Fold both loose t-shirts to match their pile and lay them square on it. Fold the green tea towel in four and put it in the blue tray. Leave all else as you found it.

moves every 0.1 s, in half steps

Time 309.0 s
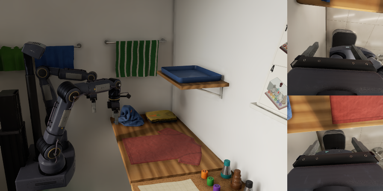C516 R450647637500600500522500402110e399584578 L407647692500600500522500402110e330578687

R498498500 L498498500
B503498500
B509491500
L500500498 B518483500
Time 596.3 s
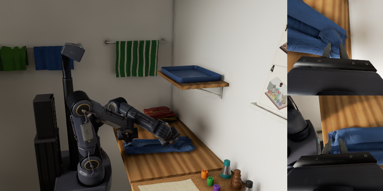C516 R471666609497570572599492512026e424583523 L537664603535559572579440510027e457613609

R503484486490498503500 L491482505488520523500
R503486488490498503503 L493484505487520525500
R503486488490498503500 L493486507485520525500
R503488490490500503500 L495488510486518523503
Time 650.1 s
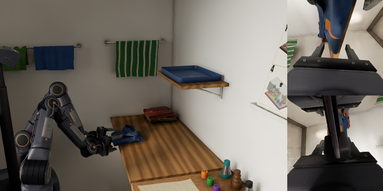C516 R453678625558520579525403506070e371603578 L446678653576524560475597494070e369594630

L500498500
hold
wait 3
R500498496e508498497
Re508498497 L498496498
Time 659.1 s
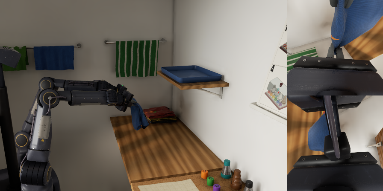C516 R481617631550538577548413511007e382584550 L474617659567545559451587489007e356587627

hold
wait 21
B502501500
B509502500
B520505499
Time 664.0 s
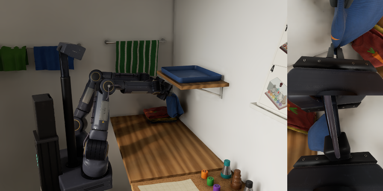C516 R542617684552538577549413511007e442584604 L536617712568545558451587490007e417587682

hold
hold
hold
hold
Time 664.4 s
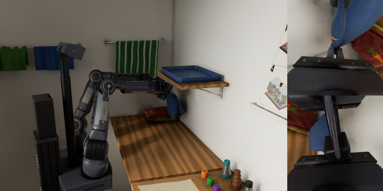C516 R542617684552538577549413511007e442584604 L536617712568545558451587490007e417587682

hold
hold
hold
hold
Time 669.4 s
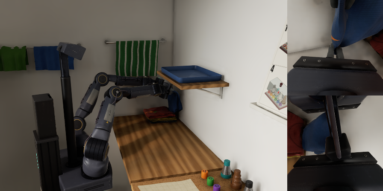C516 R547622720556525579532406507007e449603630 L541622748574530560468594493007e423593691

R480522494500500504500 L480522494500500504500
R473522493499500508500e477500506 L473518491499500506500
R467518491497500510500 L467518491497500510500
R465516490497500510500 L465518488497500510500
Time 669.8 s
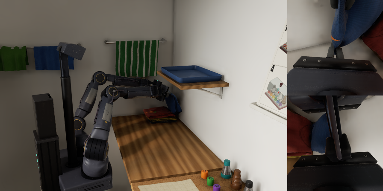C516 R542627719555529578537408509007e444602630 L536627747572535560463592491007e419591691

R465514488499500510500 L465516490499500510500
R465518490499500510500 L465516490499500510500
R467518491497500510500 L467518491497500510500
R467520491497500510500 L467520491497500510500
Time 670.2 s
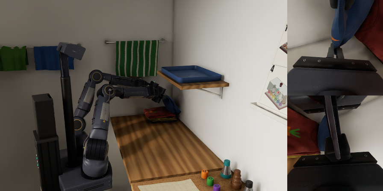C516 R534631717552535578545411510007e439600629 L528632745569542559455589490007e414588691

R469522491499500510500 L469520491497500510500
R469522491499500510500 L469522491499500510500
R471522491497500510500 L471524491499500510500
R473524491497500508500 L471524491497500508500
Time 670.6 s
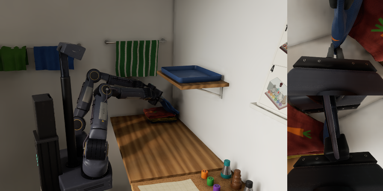C516 R528637715550540577551415512007e434599628 L521637743566547558449585489007e410587691

R473526491499500508500 L473526493497500508500
R473528491499500508500 L473528493499500508500
R475530491497500508500e492494495 L473528491499500510500
R475530493497500510500e494496495 L475528491497500510500
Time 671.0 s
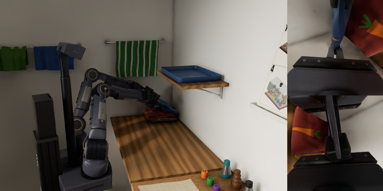C516 R522643714547544577555418513007e432598627 L515643742563552558444582487007e407586691

R477528492499500510500 L477530494497500510500
R479530494499500510500 L479530494499500510500
R479532492497500510500 L479530492499500510500
R477530494497500510500 L479530492497500510500
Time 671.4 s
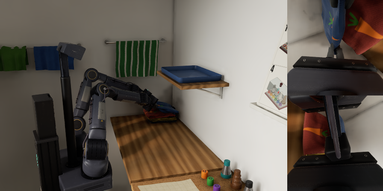C516 R517650713544548576561422514007e430597626 L511650741559557557438578486007e406586692

R475530491499500512500 L475532491497500510500
R475528491499500512500 L475528491497500512500
R477528492497500512500 L477526492499500512500
R480522494497500510500 L480518494499500510500
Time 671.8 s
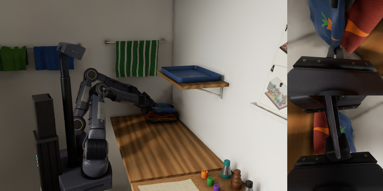C516 R512656712540553575567428515007e428597626 L506657740555562556433572485007e405586692

R486514495499500508500 L484514494499498508500
R492506495
L498500496500500502500
R498498498 L498498498
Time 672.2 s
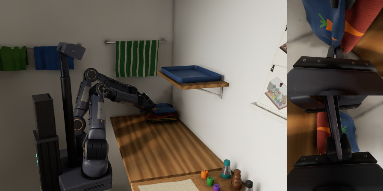C516 R511658712539554575569429515007e428597626 L505658739553564556431571484007e405586692

hold
hold
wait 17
R496502498500500498500 L496502498500500498500
R492506497500500496500 L492506497500500496500
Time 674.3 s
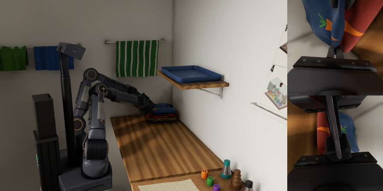C516 R511658712539554575568428515007e428597626 L504658739554564556432571484007e405586692

R490508497501500494500 L490506497503500494500
R492506495503500492513e498496496 L492506495503500492513
hold
hold
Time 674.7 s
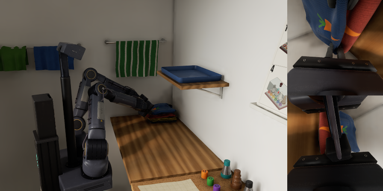C516 R509660712541551575565426514014e427597626 L503660739556561556435574485012e404585691

hold
R500498498500500500508 L498496498500500500508
R500496498 L500496498
R500496496 L500496498
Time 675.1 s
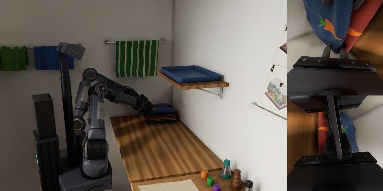C516 R510659712541551575565426515028e427597626 L503659739556561556435574485028e404585691

hold
hold
hold
R497494494 L495494493
R491490485500500498500 L489488489500500498500
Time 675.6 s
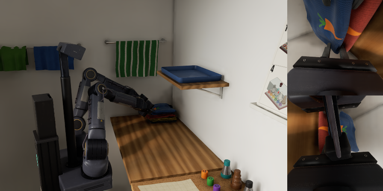C516 R510659711541551575565426515028e427597625 L503659739556561556435574485028e403585691

R486486479 L484484482
R484484474500500498500 L480480480500500498500
R483482470500500498500 L478478478
R483480470500500496500 L478476476502500496500
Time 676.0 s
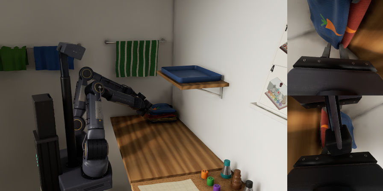C516 R507656706542550575564425515028e424593621 L499655735557560556436575485028e398583690

R485478470 L480476476
R485478470 L478476478500500498500
R487478471 L480474478
R485478472 L480474478
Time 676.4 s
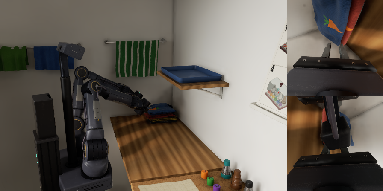C516 R503651699543550575563424515028e420589614 L494650730558558557437577486028e391582688

R485476472 L482472478500500502500
R485476472 L482472478
R485474472500500502500 L482472478500500502500
R487474473 L480472478
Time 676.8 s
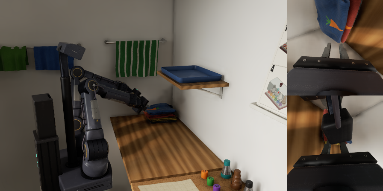C516 R500647694542550575564424515028e418586607 L491645726558559556436576485028e385581687

R486474475 L482472478500500502500
R486474475500500502500 L484470478
R488474475 L484470480
R488472475 L484470480500500502500
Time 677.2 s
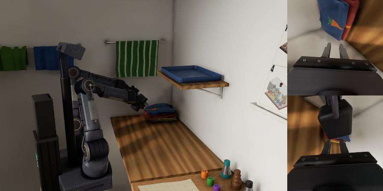C516 R498641689542551575565425515028e415584601 L487638722557560556436575485028e379581687

R488472475 L484470480
R488474477500500502500 L486470481
R492478483 L489476485
R495484487 L493482489
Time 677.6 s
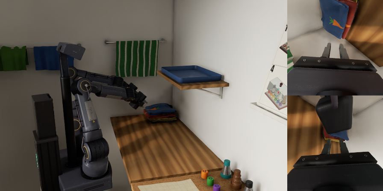C516 R496636685541552575565426515028e411583597 L484633719557560556435575485028e375581687

R497490492 L497490494
hold
hold
hold
R502492482500502496503e498496484 L499496488504500502503
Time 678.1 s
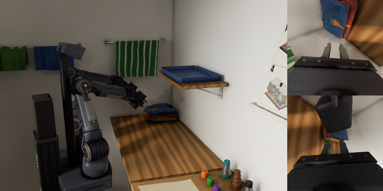C516 R496635684542551575565425515028e410583596 L484632718556560556435574485028e374581686

R504484464501506492500e489494471 L498490476508500505500
R508476442499510490500e476498463 L498484462514500505500
R509470429497512486500 L497482453518500506500
R512466419498512484500 L497482445519500508500
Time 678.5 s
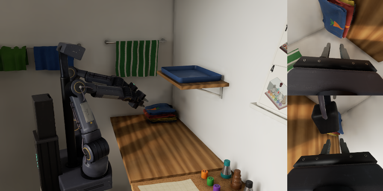C516 R497631673550549572560421512031e406582588 L484630711554558561432573492031e376581686

R513462413496512483500 L498480443521500508500
R515464413496514483500 L500480444521500508500
R515464413496514481500 L499480446519500508500
R513464415498514482500 L499480446519500508500
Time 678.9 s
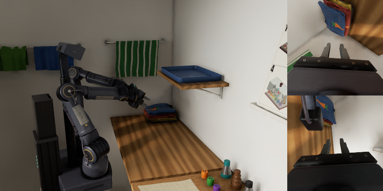C516 R501622653564542565549413508031e396585580 L484625698550550571427568504031e382580684

R513462415498514482500e464512462 L497480445521500508500
R514464415496514481500e470512463 L497480445521500508500
R514466415496514483500e471514467 L499482446519500508503
R513464415498514484500e468518475 L499482448519500508500
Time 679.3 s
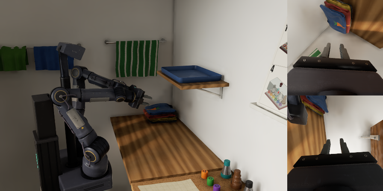C516 R504614634574535557539408506031e389588572 L484621686547542577423562514031e390579681

R515462413498516482500e470518481 L497480445521500508500
R515462413496516481500 L497480445521500508500
R513464415496514483503 L497480445519500508500
R512466419498512484500 L499482448519500508500
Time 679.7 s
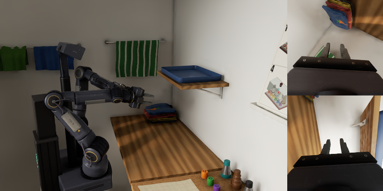C516 R507607616584526548527404504031e383592568 L484617675545533583419554523034e398579675

R512468423498512484500 L499482452519500508500
R510474437497512488500 L498486462516500506500
R506480456497508490500 L499490474510500503500
R504488478499504494500 L499496488
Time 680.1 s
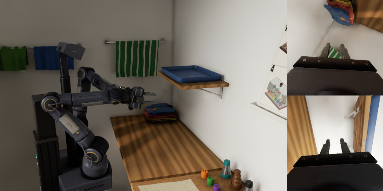C516 R509602604589519542518402505034e380593565 L484614667544526586417549528034e403579669

L498498496
L498498500500500500500
hold
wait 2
R498500502 L500500502
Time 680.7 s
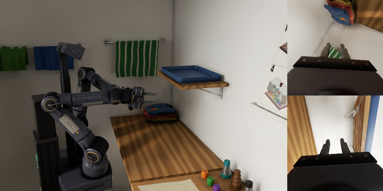C516 R510602604589519542518402504034e381593564 L484614667544526586417548528034e403579669

L500500504
R498500502
hold
hold
R498498500
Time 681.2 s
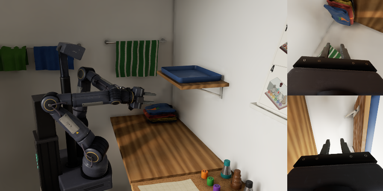C516 R509602604589519542519402504034e380593564 L484614667544526586417548528034e403579669

R498492500e500496498 L498494500
R498484500e500486498 L498486500e502486500
R498474500e500474498 L498474500e502476500
R500466500e500466500 L500466500e502466500
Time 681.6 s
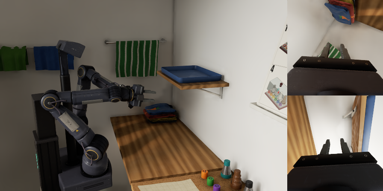C516 R509598604589519542518402504034e380591564 L484610667544526586417548528034e403577669

R500456502e500460502 L500456500e500460500
R498448502e499458508 L498450500e498458500
R498450500e497458506 L498450500e498458500
R498454500e500460504 L498454500e498458500
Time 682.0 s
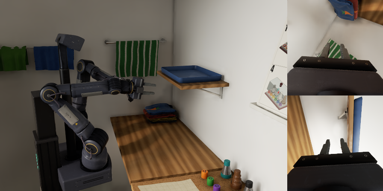C516 R509587604589519542519402504034e380582566 L484600667544526586417548528034e403568669

R500456500e500458500 L500456500e500458500
R498456500e500458500 L498458500e500458500
R498460500e500458496 L498460500e500458500
R498460500e500458498 L498458500e500458500
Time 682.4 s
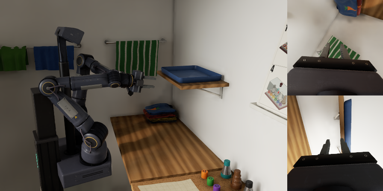C516 R509578604589519542519402504034e380573566 L484591667544526586417548528034e403559669

R500456500e500458500 L500456500e500458500
R500456500e500458500 L500458500e500458500
R498458500e500460500 L498460500e500460500
R498460500e500460500 L498460500e500460500
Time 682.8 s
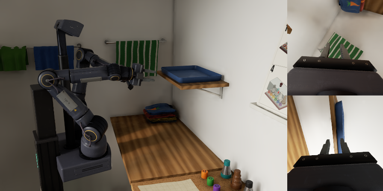C516 R509569604589519542518402504034e380564566 L484582667544526586417548528034e403550669

R498460500e500460500 L498460502e500460502
R498462500e500460498 L498460502e500460500
R498462500e500460498 L498460500e500460500
R498460500e500460498 L498460500e502460500
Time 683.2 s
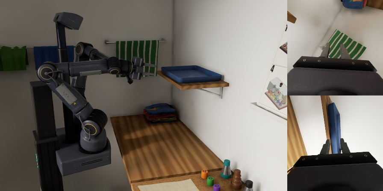C516 R509561604589519542519402504034e380555565 L484573667544526586417548528034e403541669

R500458500e500458500 L500458500e500458500
R500458502e500458500 L500458500e500458498
R498458502e500460500 L498460500e500460500
R498458500e500460500 L498460500e500460500
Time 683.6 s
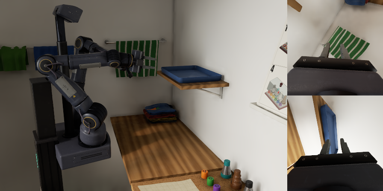C516 R509553604589519542519402504034e380546566 L484565667544526586417548528034e403532669

R498460500e500460498 L498462500e500460500
R498466500e501460494 L498466500e502460500
R498478500e501466490 L498478500e504468500
R498486500e501480494 L500486500e502480498
